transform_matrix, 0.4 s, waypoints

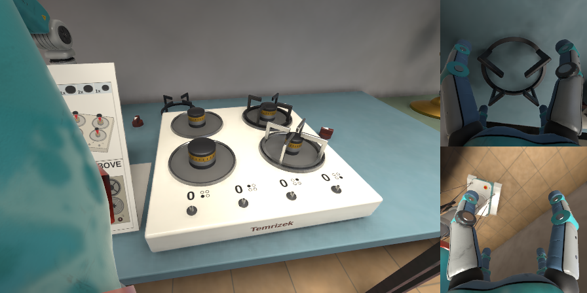R 304 -368 347, 1 1 -100, -49 -87 -1, 126, tips 0 -73 123, 72 0 123, 0 72 123, -72 0 123. L 137 774 53, 0 0 -100, 45 -89 0, 126, tips 0 80 119, 80 0 118, 0 -80 119, -80 0 119. Base. Head 52 38. Camera 129 68 340, 49 62 -61, 78 -62 0
right matrix: 0.870 -0.493 0.011 0.304 -0.493 -0.870 0.005 -0.368 0.006 -0.010 -1.000 0.347; gripper: 0.126; thumb: 0.000 -0.073 0.123; index: 0.072 0.000 0.123; middle: 0.000 0.072 0.123; ring: -0.072 0.000 0.123
left matrix: 0.892 0.451 -0.002 0.137 0.451 -0.892 -0.002 0.774 -0.002 0.001 -1.000 0.053; gripper: 0.126; thumb: 0.000 0.080 0.119; index: 0.080 0.000 0.118; middle: 0.000 -0.080 0.119; ring: -0.080 0.000 0.119
base: 0.000 0.000 0.000
head: 0.902 0.659

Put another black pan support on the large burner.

right matrix: 0.870 -0.493 0.011 0.304 -0.493 -0.870 0.005 -0.368 0.007 -0.010 -1.000 0.347
left matrix: 0.892 0.451 -0.001 0.136 0.451 -0.892 -0.001 0.774 -0.002 0.000 -1.000 0.049; thumb: 0.000 0.078 0.120; index: 0.079 0.000 0.119; middle: 0.000 -0.079 0.120; ring: -0.078 0.000 0.120
head: 0.900 0.658
